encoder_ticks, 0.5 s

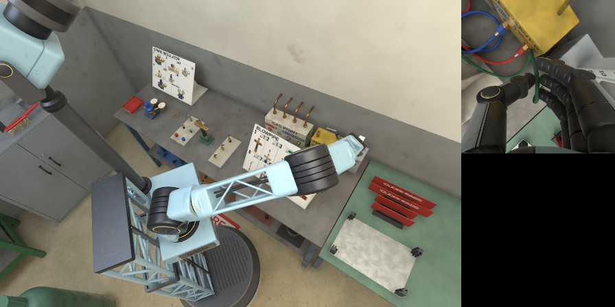R joints 20 62 34 88 -25 26 26, 858 121 161, 20 32 -93, 97 -18 15, 5, tips 0 -16 176, 30 4 177, 0 12 179, -30 8 178. Torso joints 679. Base. Camera 278 -404 1344, 6 55 -84, 94 -32 -15
2275,2750,2440,3052,1766,2342,2340,5,0,-16,176,30,4,177,0,12,179,-30,8,178,679,0,0,2048

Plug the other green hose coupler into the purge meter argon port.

2235,2713,2380,3090,1774,2247,2423,0,0,-7,173,30,3,177,0,3,176,-30,6,177,680,0,0,2048
